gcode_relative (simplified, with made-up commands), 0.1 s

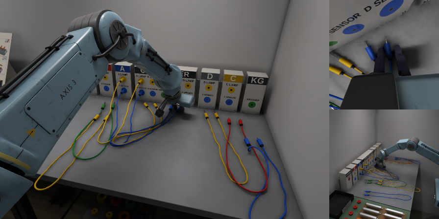R 802 -114 835, 49 -11 -86, -21 -98 0, 21. Base. Camera 38 -249 1238, 86 21 -47, 24 -97 1

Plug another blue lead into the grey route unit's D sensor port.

G91 G1 X0.0 Y-0.6 Z-0.1 A0.0 B0.0 C0.0 S0.0
